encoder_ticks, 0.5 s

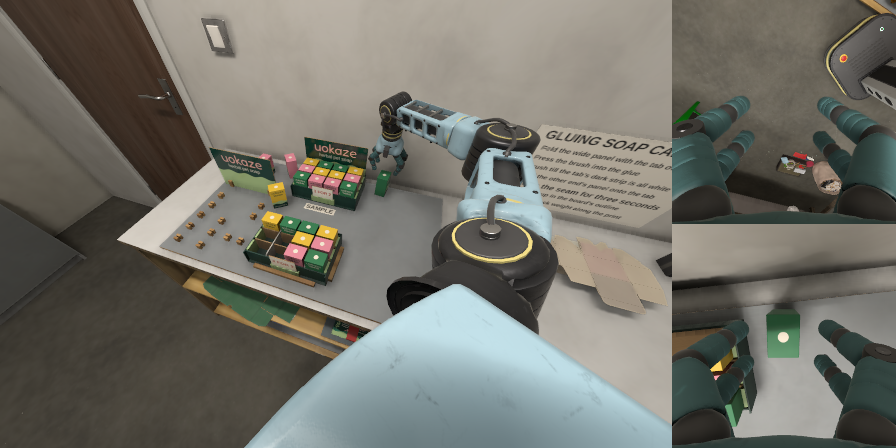R joints 69 81 -75 65 -101 75 -34, 441 -661 136, 8 -21 -97, -94 -34 0, 60, tips 19 -38 131, 19 38 131, -19 38 131, -19 -38 131. L joints 96 85 -87 112 -86 98 -103, 403 390 240, 0 -1 -100, -65 -76 1, 58, tips 18 37 131, 19 -37 131, -19 -37 131, -19 37 131. Torso joints 718. Base. Head -46 50. Camera 106 -56 614, 44 -46 -77, -72 -70 0
2829,2965,1197,2783,895,2906,1660,60,19,-38,131,19,38,131,-19,38,131,-19,-38,131,3143,3015,1061,3327,1075,3166,880,58,18,37,131,19,-37,131,-19,-37,131,-19,37,131,718,0,0,2048,1525,2618

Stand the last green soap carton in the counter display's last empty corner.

2791,2944,1183,2760,906,2854,1665,48,19,-31,131,19,32,131,-19,31,131,-19,-31,131,3143,3015,1061,3327,1075,3166,880,59,18,37,131,19,-38,131,-19,-38,131,-19,37,131,718,0,0,2048,1526,2618
